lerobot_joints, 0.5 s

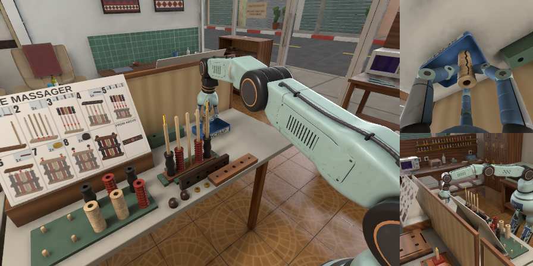R joints 16 66 27 3 70 -42, 706 -200 911, 17 -3 -99, 89 44 14, 30, tips 0 -24 145, 20 11 145, -20 11 145. Torso joints 268. Base. Camera 31 322 1360, 69 -50 -53, -59 -80 -2
{"j1.pos": 15.9, "j2.pos": 65.6, "j3.pos": 26.6, "j4.pos": 3.5, "j5.pos": 70.0, "j6.pos": -42.4, "grip.pos": 21, "thumb_x.pos": 0.0, "thumb_y.pos": -23.6, "thumb_z.pos": 145.3, "index_x.pos": 19.9, "index_y.pos": 10.6, "index_z.pos": 145.3, "middle_x.pos": -19.6, "middle_y.pos": 11.1, "middle_z.pos": 145.4, "t1.pos": 268.3, "forward.pos": 0.0, "left.pos": 0.0, "turn_left.pos": 0.0}

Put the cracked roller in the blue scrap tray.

{"j1.pos": 15.9, "j2.pos": 66.1, "j3.pos": 26.7, "j4.pos": 3.5, "j5.pos": 69.4, "j6.pos": -42.3, "grip.pos": 10, "thumb_x.pos": 0.0, "thumb_y.pos": -20.4, "thumb_z.pos": 144.2, "index_x.pos": 16.1, "index_y.pos": 8.3, "index_z.pos": 143.4, "middle_x.pos": -16.7, "middle_y.pos": 9.1, "middle_z.pos": 144.2, "t1.pos": 268.4, "forward.pos": -0.2, "left.pos": 0.0, "turn_left.pos": 0.0}
